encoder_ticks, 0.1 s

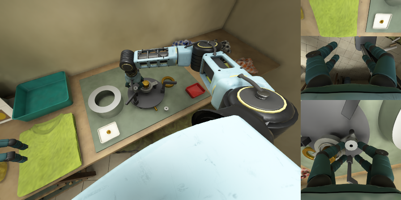R joints 72 42 -88 95 65 -83 0, 513 -200 131, 13 -13 -98, 57 82 -3, 25, tips 19 -19 131, 19 22 131, -19 17 131, -19 -17 131. L joints 98 84 -84 132 -79 98 -47, 347 294 313, 0 -3 -100, -11 -99 3, 62, tips 19 39 131, 19 -39 131, -19 -39 131, -19 39 131. Torso joints 780. Base. Head -34 59. Camera 110 -37 665, 43 -29 -86, -56 -83 0
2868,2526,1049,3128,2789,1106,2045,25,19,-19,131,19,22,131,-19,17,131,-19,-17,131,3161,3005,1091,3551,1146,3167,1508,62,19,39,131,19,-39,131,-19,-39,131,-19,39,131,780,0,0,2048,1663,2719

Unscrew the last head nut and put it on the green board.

2868,2526,1049,3130,2790,1106,2045,7,19,-6,126,19,1,123,-19,0,124,-19,0,124,3161,3007,1091,3551,1146,3167,1507,62,19,39,131,19,-38,131,-19,-38,131,-19,39,131,780,0,0,2048,1663,2719
